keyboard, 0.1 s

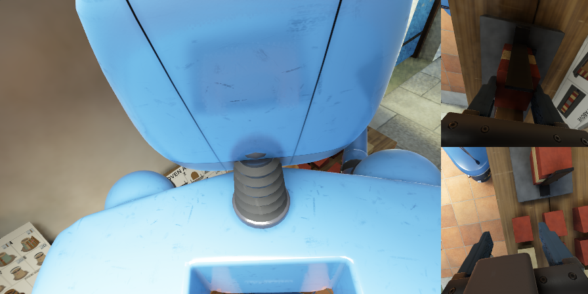R 367 1015 762, -20 97 -15, -57 1 82, 78. L -38 1073 598, 21 97 14, -56 0 83, 55. Base. Camera 1194, -12 74 66, 99 16 0

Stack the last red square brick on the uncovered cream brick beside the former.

L> z23
